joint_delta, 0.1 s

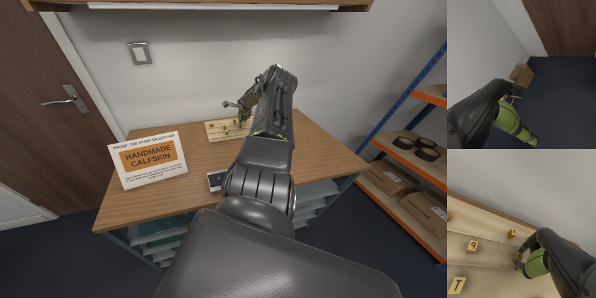R joints -5 105 -56 59 110 -21 49, 216 -849 33, 1 -2 -100, 22 -98 2, 6, tips 15 32 124, 16 63 126, 6 44 63, -10 42 56, -22 41 51. L joints 100 81 -49 121 94 -104 39, 349 351 345, 0 0 -100, -100 0 0, 96, tips 15 12 123, 21 -106 124, 4 -106 125, -13 -107 122, -28 -104 102. Torso joints 361. Base. Head -70 42. Camera 48 -79 536, 25 -69 -67, -94 -34 0

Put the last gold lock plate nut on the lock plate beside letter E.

R503506497505503499500507t500493500i500506500m500500501r500500501l500500500
